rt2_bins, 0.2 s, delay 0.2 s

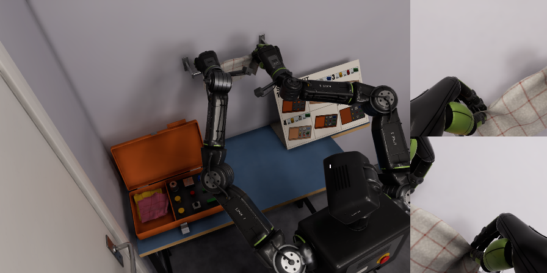R 640 -61 480, 91 -8 -40, 40 -3 92, 0, tips 15 40 124, 21 54 126, 4 53 126, -13 50 121, -28 49 109. L 669 116 485, 66 -13 -74, -73 14 -67, 0, tips 15 -41 123, 22 -55 126, 4 -56 125, -12 -52 122, -28 -51 109. Base. Camera -305 486 1152, 69 -21 -69, -42 -89 -15

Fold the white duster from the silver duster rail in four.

0 123 129 134 128 128 128 255 128 128 128 128 128 128 128 128 128 128 128 128 128 128 128 122 129 134 128 128 128 255 128 126 128 128 130 128 128 129 128 128 129 128 128 129 128 128 128 128
